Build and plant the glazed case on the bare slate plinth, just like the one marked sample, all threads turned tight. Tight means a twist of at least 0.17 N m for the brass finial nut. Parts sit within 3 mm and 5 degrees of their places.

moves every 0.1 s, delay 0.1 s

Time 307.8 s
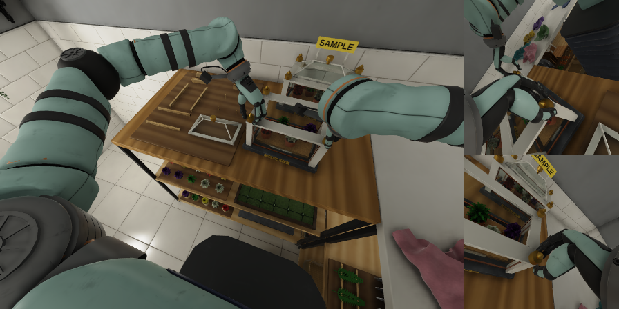C556 R559584317500600500576499565024t506522603i518560605m504558605e607534267 L510584342500600500424500565024t518479605i521441606m503445605e429537326 E520547

Rt505498501i500501500 Lt496501500i499500499m502496500
Ri500498501 Lt497500500i499501500m502499501
hold
Rt501500500 Li500501500
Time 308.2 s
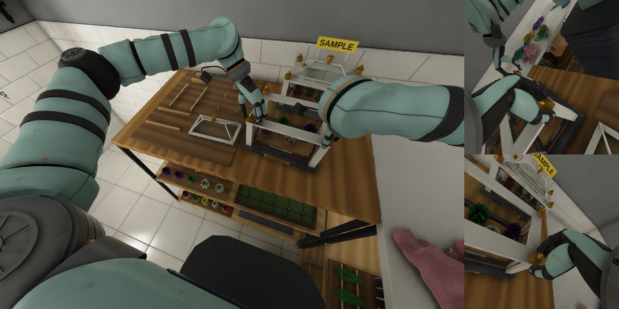C556 R559584317500600500576500565028t511519604i518561605m504559605e607535267 L510584342500600500424500565028t513481605i520440605m505440605e429537326 E520547

Rt501500500
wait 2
R499499500 L500499500
R498499501500496500500 L501499501500496500500m499500499
R498499500500477500500 L501499500501477500500
R499499498500456500500 L499499499501457500500e472486491
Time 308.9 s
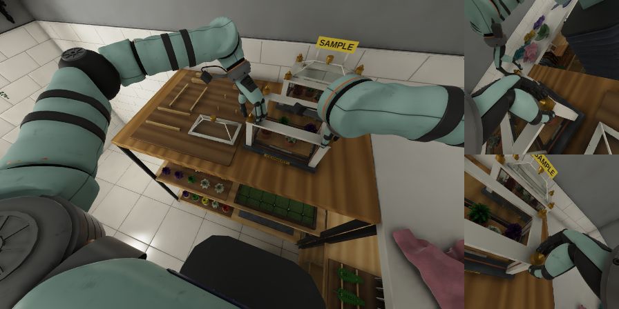C556 R559584318500600500574500567027t512519604i518559606m504559605e607535267 L510584343500600500423500563027t513481605i520441605m506441605e429537326 E520547

R501499497500448500500 L499499498500448500500
R502499497500447500500t500502500i500496499m500498500 L499499498500446500500t500497500i500502501m501502501
R501499498500447500500t500504500i500494499m500501500e516535469 L499499498500448500500t500495500i500504501m501507501
R501499500501450501500t500504500i500499499 L499499498500452499500i500504500
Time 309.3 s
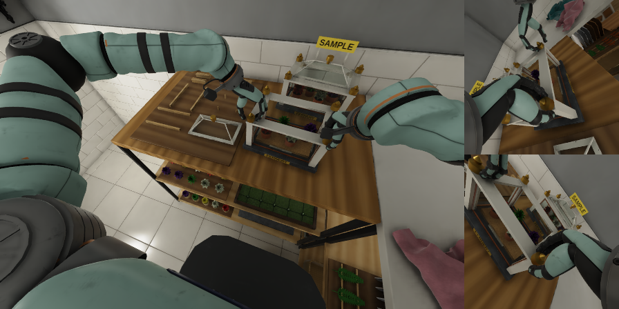C556 R558584317501600499511501599027t512519604i518559606m503559605e618554255 L509584343499600500400499495026t513480605i520442605m505441605e418528321 E520547

R501499500501468501500t500504500 L500499499501468499500t500495500i500506500
R500499499501488501500t500504500i500501500 L500499499501487499500t499500500i499502500m500501500
Ri500501500 Lt501489497i499505499m499505498
Rt500503500 L498499499500501500500t503477492i498510496m499510495
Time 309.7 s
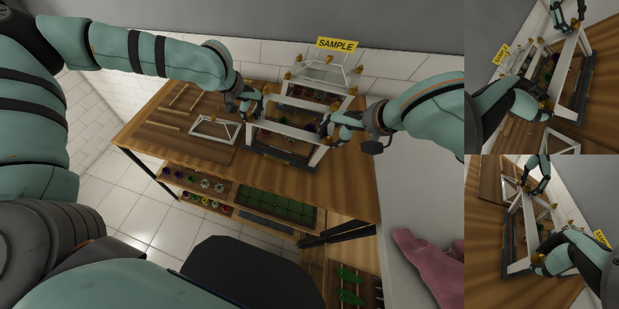C556 R559584317500600500462500593022t513524604i518559605m504560605e620561248 L509584343500600500414500449020t512478605i521446606m506446606e418520320 E520547

R499498499500505500500t501507498i499495499m500498500 L499499499500505500500t505468485i497516493m499516492
R499498500500510500500t502519493i499487497m500494498 L500499499500510500500t504470487
R499499500500513500500t504529487i499481494m500490497 L500499499500513500500t504470486i497517494
R500498500500514500500t504528487 L500499499500514500500
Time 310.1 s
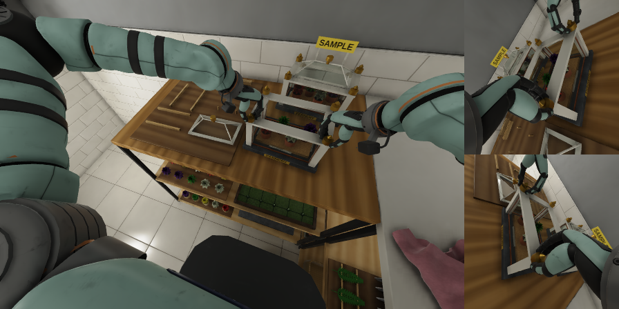C556 R559584317500600500469500595018t512526604i518557605m504558605e620560249 L509584342500600500410500456016t513475604i520446605m506447605e418521320 E520547

R500498500500514500500t504529486i499482493m500491497 L500499499500514500500
R501498500501514500500 L500499498500513500500
R502498500501513499500i499483494 L501499498500513500500
R502498500500513499500 L501499498500514500500t498471487i498518493e503506503
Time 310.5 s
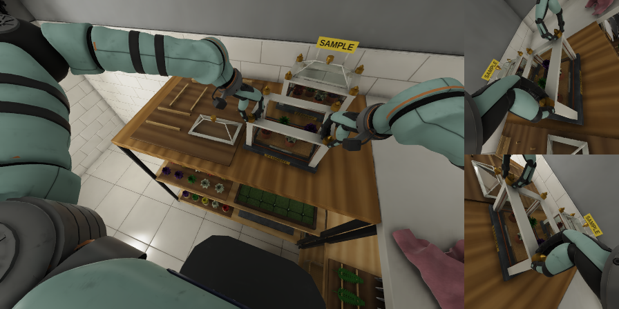C556 R558584317500600500490500599015t512528604i517554604m503557604e620558251 L510584343501600500403501475015t517474604i520445606m506447605e417524320 E520547

R503498500500514500500 L501499497500514501500
R503498500500515500500 L501499497500514501500
R504498500500514500500 L500499498500514500500t495472487
R504498499500514500500 L500499498500514500500
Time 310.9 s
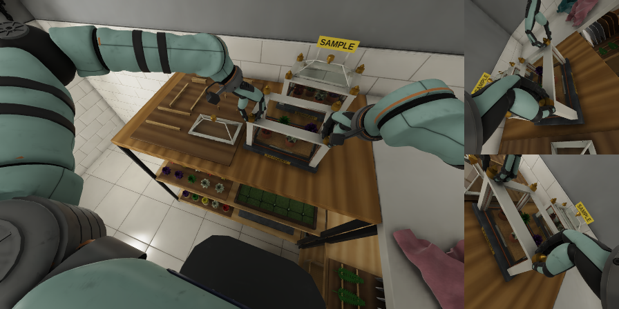C556 R558584317500600500510500600015t509528603i518553604m503558604e618554254 L510584342500600500400500496014t519474604i521446605m506447605e418526321 E520547

R504498499500515499500 L500499497500514501500
R505498499500515499500t510528486m500489496 L500499497500514501500t492473488i497517494m499514494
R505498498501515500500 L500499497501514501500
R505498498501514500500 L500499497501514501500t490473488
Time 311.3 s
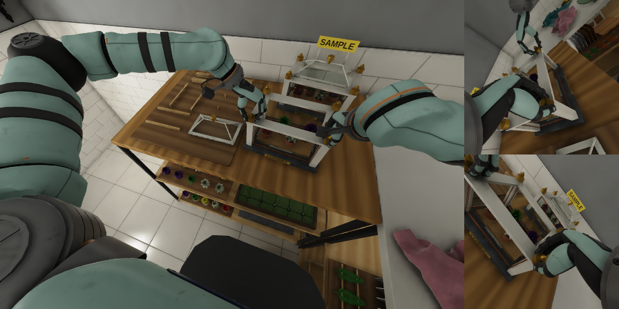C556 R558584317500600500532500595014t507529603i519553604m503558605e616549258 L510584342501600500402501518014t521473604i521446606m504448605e420531322 E520547

R505498499500514499500t513527487m501489496 L500499498500514501500t489475488
R505498499499515499500 L501499498500514501500t488477489i497515494
R505498498500515500500e492490509 L501499499500514501500t487479490i497514495m502513494
R505498498500515500500e493490508 L500499499500514501500t486480491i497512496
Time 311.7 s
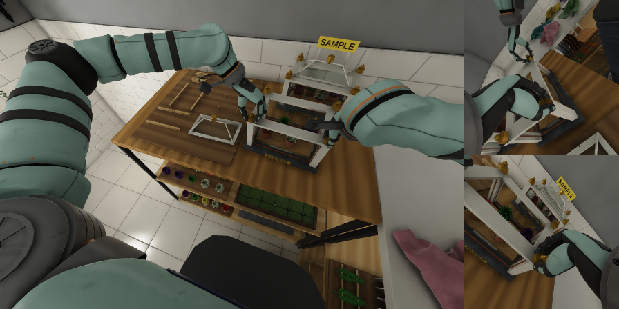C556 R558584317500600500549500587014t507529603i520553604m503558605e614545261 L510584342501600500407501536012t520472604i521447605m503447605e423533323 E520547

R505498497500515499500t513527486e493487508 L501499498500514501500m502513494
R505498497500515499500 L500499498500514501500t486480491m501513494
R505498497499515500500 L500499498500514501500m501513494
R506498497499514500500t512524490i497486494m501490497 L500499499501514502500t491483493i498510496m500511495
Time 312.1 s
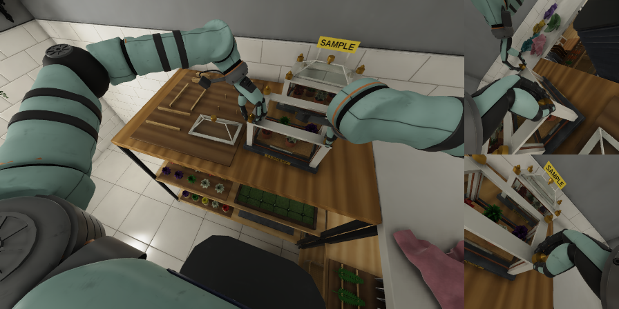C556 R558584317500600501566499575014t508529603i520553605m503558605e610540265 L510584341502600500416502554013t520472604i521447605m505446606e427536324 E520547

R506498497500510500500t506510497i498494498m500495499 L501499501501509501500t496494498i500502499m500505498
Rt500499500i499500500m500499500 L502498501501504501500t502501500i501498500m499501500
Rt501499500i499502500m499500499 Lt501503500i500497500m499500500
R505498496t501498500i499502500m500502500 Lt499503500i500497500m499499500
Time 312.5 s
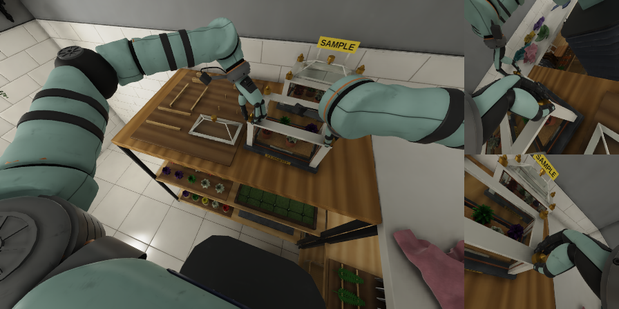C556 R559584317500600501574500567015t507528603i521553605m503559605e608536267 L510584341501600500424501565013t520471603i521448605m505444606e430537325 E520547

Rt501499500i499501500m500503500 Lt498503500i500497500m500498500
Rt500498500i500501500m500503500 Lt497504500i500495500m500496500
Rt500498500m500501500 Lt493506501m501497500
Ri500500499m500499500 Lt492506501i499497500
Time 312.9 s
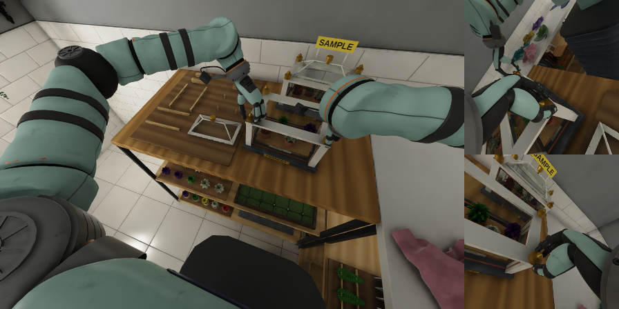C556 R559584317500600501575500566021t508526603i521558605m503561605e607535267 L509584342501600500424500566020t521476603i521444605m504442606e429537326 E520547

Rm500497500 Lt494503501
hold
hold
R499499500 L501499500
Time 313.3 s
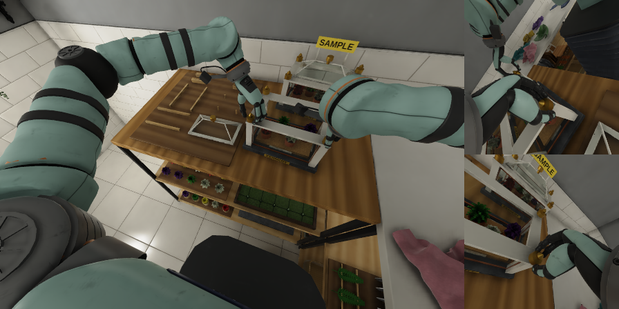C556 R559584317500600500575500566021t507524603i521558604m503559605e607535267 L509584342500600500424500565027t514481605i520441605m505441606e429537326 E520547

R497499501500497500500 L502499501500496500500
R497499500499477500500 L501499500500477500500e487492496
R499499499500456500500t503496501i499500501 L499499499500456500500
R501499497501448500500i498500501 L499499499500447500500
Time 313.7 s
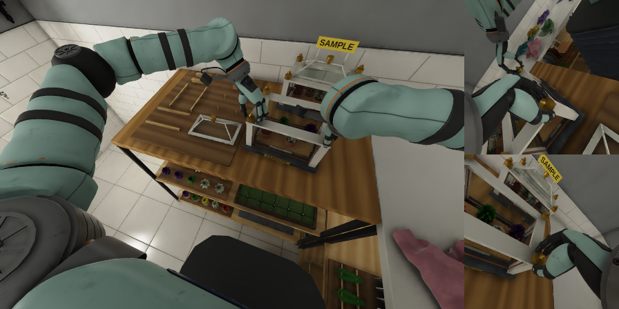C556 R558584317500600499565501576021t507524603i521558604m503558605e610540265 L510584342500600500415500553027t513481605i520441605m505441605e427535325 E520547

R502499497501447500500t505500501i497500501m501501500 L499499498500447500500t499496500i500502500m500503500
R502499498501449500500t503504500i498496500e514535470 L499499498500449500500t499494500i500504500m500505500
R501499499501452500500t502504500i499495500 L499499498500452499500i500504500m500505500
R501499500501467501500t501504500i500499500 L499499499500467499500t500495500i500504500m500505500
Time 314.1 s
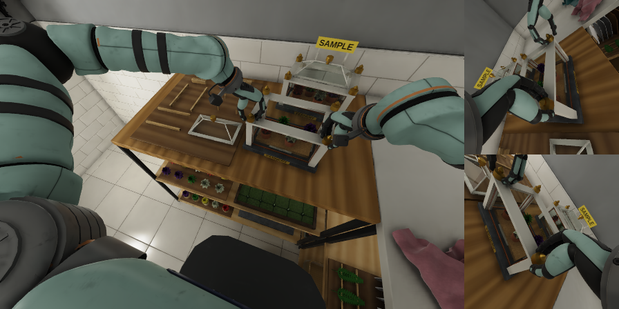C556 R558584317501600500491500600023t512523604i518558606m504559605e619559252 L510584343499600500403499476022t513478605i520443605m505443605e418523320 E520547

R500499500501486501500 L500499499501487499500t501497499i499500500m500501500
Rt501506499i500493499m500498500 Lt503485495i499505498m500505497
Rt501516495i499486496m500495499 L499499499500500500500t504473489i498511496m499510495
R500499499500504500500 L500498499500504500500t505469485i498514495m499513493
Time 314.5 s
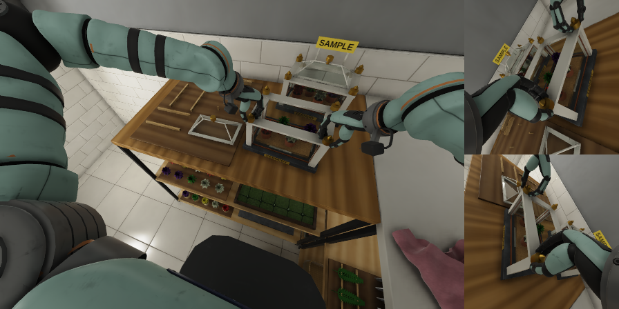C556 R559584317500600501462499592021t513525604i518557606m504559605e620562248 L509584342500600500414500449018t512476605i520445605m505446605e419519319 E520547

R500499499500510500500t502514495i499490497m500496499 L501498499500509500500t505471486m499513494
R500498499500513500500t503516495i499489497m500496499 L501498499500512500500i498515495
R501498499500514500500t504519493i499487496m500494498 L501498499500514500500
R501498499500514500500t505523491i499485495m500493498 L502498498500514500500e501503501
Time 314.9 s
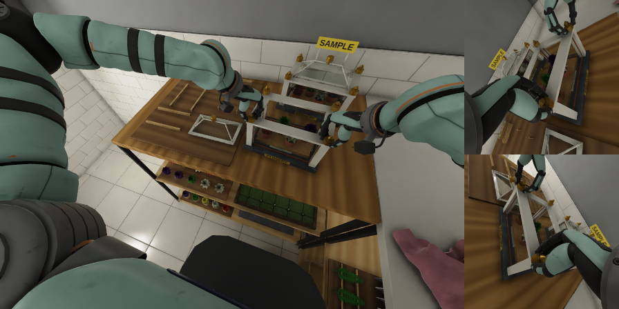C556 R559584317500600501474500596017t511526604i518554605m504558605e620561249 L509584342500600500409500459015t513474604i520445605m504448604e419520319 E520547

R502498499500513500500t507525489i499483493m500492497 L502498498500514500500
R502498499500513500500t508528487i498482492m500491497 L502498497500514500500t501471487m501511495
R502498499500514500500t510530486i497481492 L502498497500514500500
R503498499500514500500 L502498496500514501500t498471487i498517494
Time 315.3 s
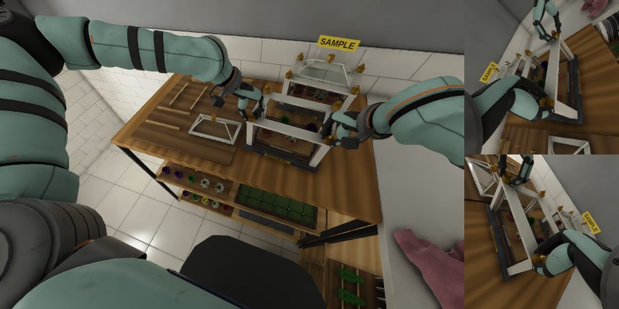C556 R558583317500600500493500600015t508527604i520553605m503557604e619558251 L509584342501600500402501479014t517474604i519444605m504449604e418522319 E520547

R504498499500514500500t513530486 L502498495500514501500
R503498498501514500500i501480492 L502498494500514500500t495472487m500509496
R502498498501515500500 L502498494500515500500
R502498498500515500500 L502498494500515501500t492472487
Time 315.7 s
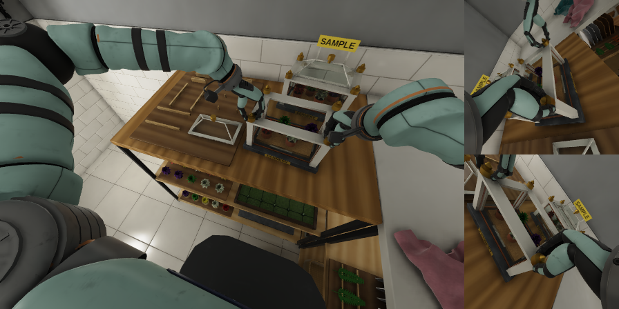C556 R559583317500600500514500599016t506526604i516554605m503555604e618554253 L509583342501600500400501499014t520473604i518443605m505450604e418526320 E520547

R501498498500514500500t514531485 L501498494500515501500
R501498498500514499500 L501498493500515500500t490471486
R501498498500514500500t515530486i496480492m500494498 L501499493500515500500
R500498498500514500500e493494509 L501499494500515501500t488472486m501506496
